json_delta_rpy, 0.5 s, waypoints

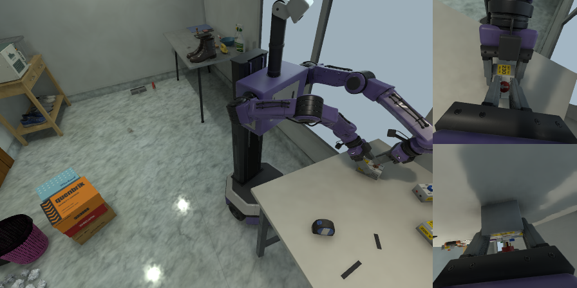R 549 120 39, 74 8 -67, -11 99 0, 64. L 561 121 94, -50 1 -87, 1 100 1, 23. Base. Camera 644 -780 831, -61 41 -67, 63 77 -9

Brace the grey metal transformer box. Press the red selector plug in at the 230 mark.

{"right": {"position": {"x": 0.1, "y": 0.0, "z": -3.2}, "rotation": {"roll": 0.0, "pitch": 0.1, "yaw": 0.0}, "grip": 0.58}, "left": {"position": {"x": 1.6, "y": -2.0, "z": -2.2}, "rotation": {"roll": -0.3, "pitch": 0.0, "yaw": 36.6}, "grip": 0.00}}
